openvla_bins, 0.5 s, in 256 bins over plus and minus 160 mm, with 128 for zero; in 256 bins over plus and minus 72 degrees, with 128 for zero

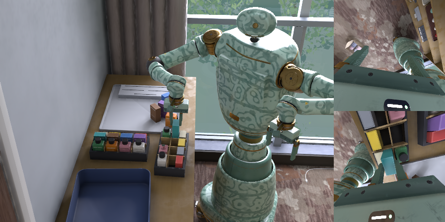R 43 54 2055, 0 82 57, -99 -6 9, 30. L 458 156 1764, 0 82 57, -65 -43 62, 110. Base. Camera 1352, 0 -82 -57

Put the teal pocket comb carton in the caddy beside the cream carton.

127 153 146 128 128 128 63 128 128 128 128 128 128 255 128 128 128
